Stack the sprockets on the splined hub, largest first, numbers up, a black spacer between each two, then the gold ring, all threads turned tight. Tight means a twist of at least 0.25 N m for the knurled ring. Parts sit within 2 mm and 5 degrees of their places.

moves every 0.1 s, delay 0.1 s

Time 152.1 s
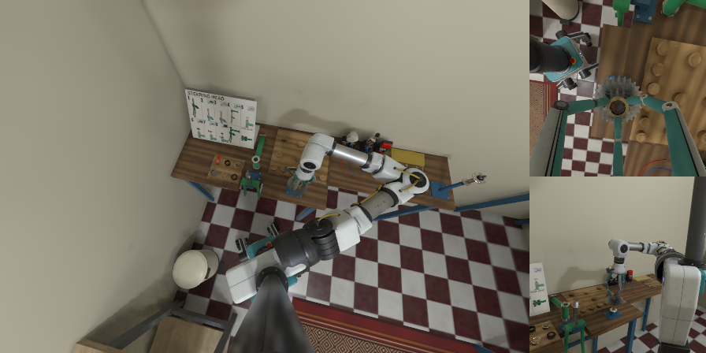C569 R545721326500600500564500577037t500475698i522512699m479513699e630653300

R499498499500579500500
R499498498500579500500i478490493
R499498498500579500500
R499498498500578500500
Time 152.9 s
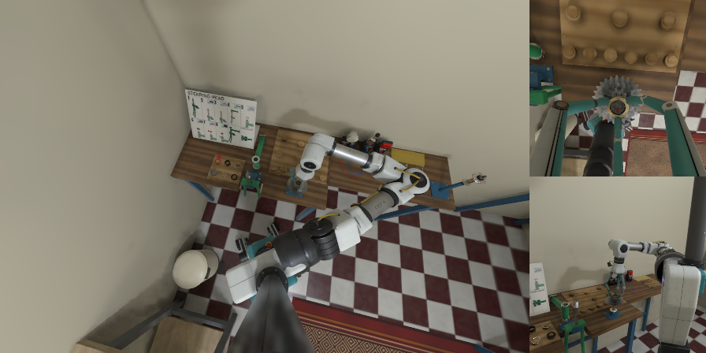C569 R545721326500600500571500430037t500475698i522512699m479513699e630653300

R499498498500579500500i477491493m520485492
R499498498500579500500
R498498498500579500500
R498498499500579500500
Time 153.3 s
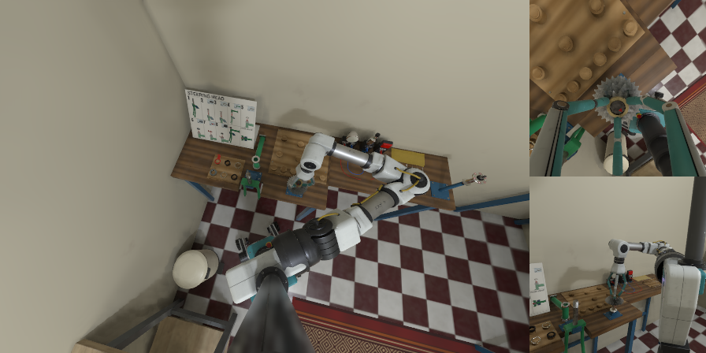C569 R546721326500600500496500400037t500475698i521512699m478512699e630653300

R498498499500578500500
R498498499500578500500
R498498499500579500500
R499498499500579500500
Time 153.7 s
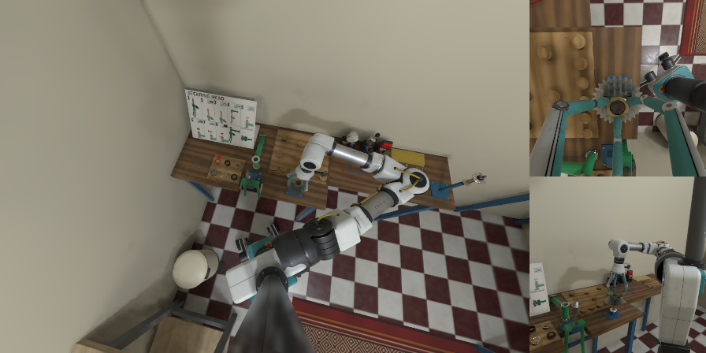C569 R545721326500600500424500435037t500475698i521512699m478512699e630654300

R499498499500575500500
R499498499500556500500
Ri478490493m521487492
R499498499500515500500
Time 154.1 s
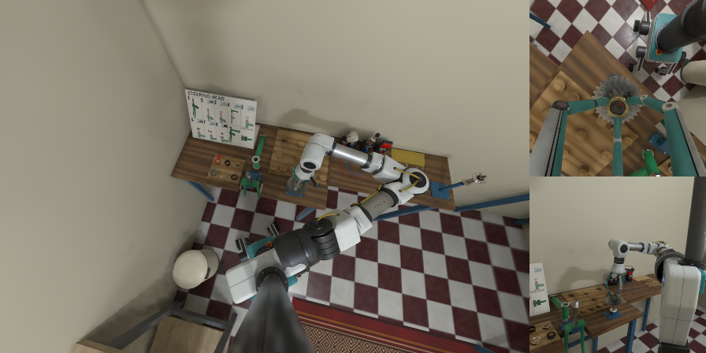C569 R545721326500600500400500507037t500475698i521513699m478512699e630654300

hold
hold
hold
R498498498500495500500t500511497i483493495m515489495
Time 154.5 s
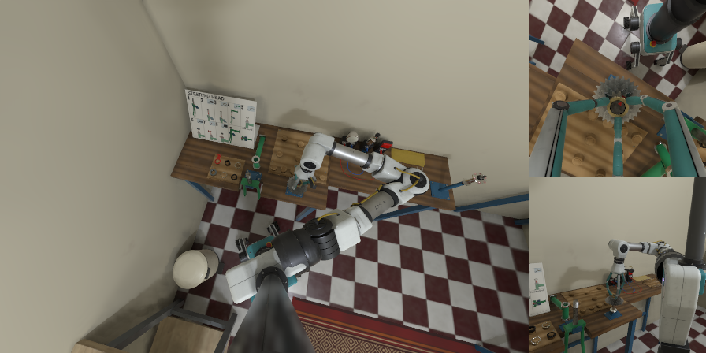C569 R545721326500600500402500520037t500475698i522512699m479513699e630653300

R498498498500486500500t500504500i494498499m505496499
R498497498500466500500t500499500i501500500m500501500
R499498499500447500500t500499500i502500500m500501500
R499498499500433500500t500499500i502500500m500502500
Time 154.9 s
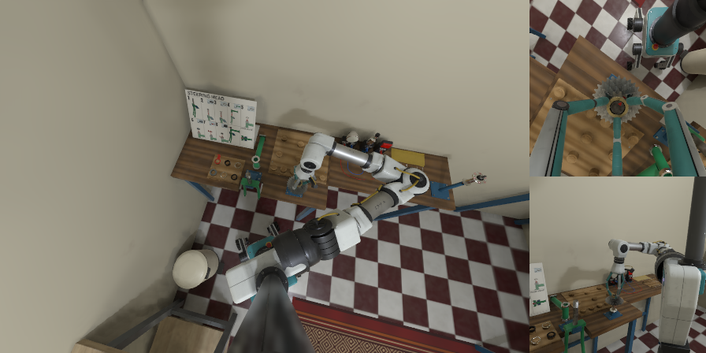C569 R545721326500600500400500507040t500474699i522514700m476512700e630653300

R499498499501426499500t500499500i502501500m499501500
R499499499501423500500
R498499499501421500500
R498499499500421500500i501501500m499501500
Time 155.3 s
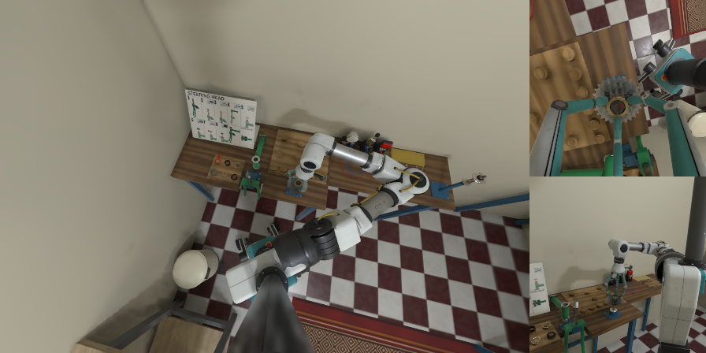C569 R545721326500600500421500439043t500472699i524514700m476514700e630654300

R499499499500421499500t500499500
R499499499500421499500
R499499499500421500500i501500500m499500500
R498498498500421500500
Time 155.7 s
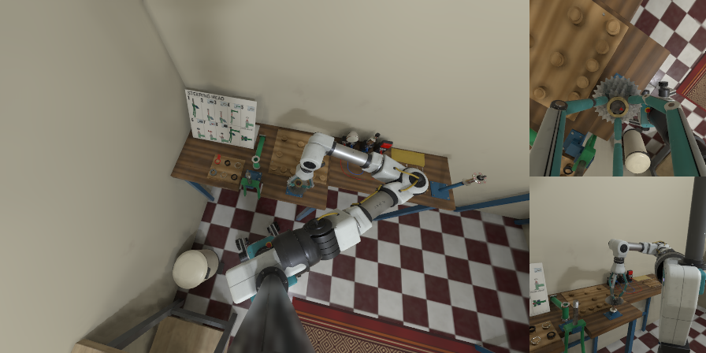C569 R546721326500600500492500400046t500471699i525515700m475515700e630654300

R498498498500421500500t500499501
R498498498500421500500
R499499499500421500500
R499499499500421500500
